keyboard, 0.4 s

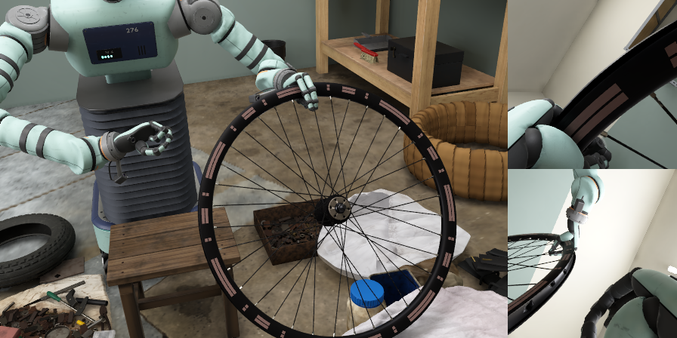R -206 424 965, 79 8 -61, 54 -57 62, 0, tips 14 33 90, 16 42 91, 6 37 57. L 103 390 1050, 38 54 -75, -25 84 48, 0, tips 13 -37 102, 18 -40 104, 6 -38 103. Camera 1116, -3 45 89, 100 6 0

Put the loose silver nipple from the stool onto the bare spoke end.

L> a2 f5 w6 thumb -2 14 8 index 3 -11 7 middle -1 -4 4
